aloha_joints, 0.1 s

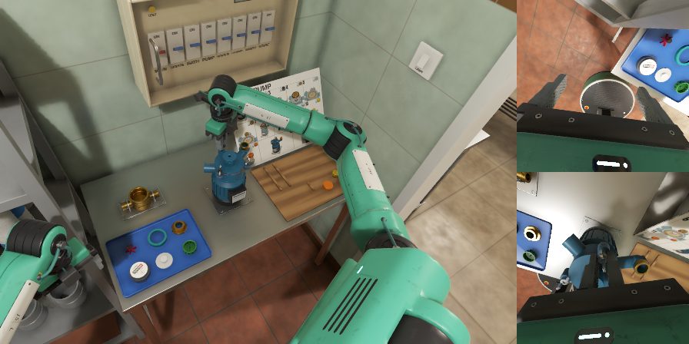R joints 79 52 -68 83 -98 102 -163, 661 -396 216, 0 1 -100, 21 -98 -1, 14. L joints 87 36 -81 97 -92 97 -119, 608 156 205, 0 0 -100, 0 -100 0, 110. Torso joints 629. Base. Camera 155 158 996, 34 -54 -77, -78 -62 9
[1.511, 0.622, -1.421, 1.687, -1.609, 1.690, -2.082, 1.00, 1.386, 0.904, -1.185, 1.444, -1.716, 1.783, -2.853, 0.13, 0.629, 0.000, 0.000, 0.000]

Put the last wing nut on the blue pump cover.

[1.511, 0.622, -1.421, 1.687, -1.609, 1.690, -2.082, 1.00, 1.386, 0.905, -1.185, 1.446, -1.716, 1.783, -2.851, 0.00, 0.629, 0.000, 0.000, 0.000]
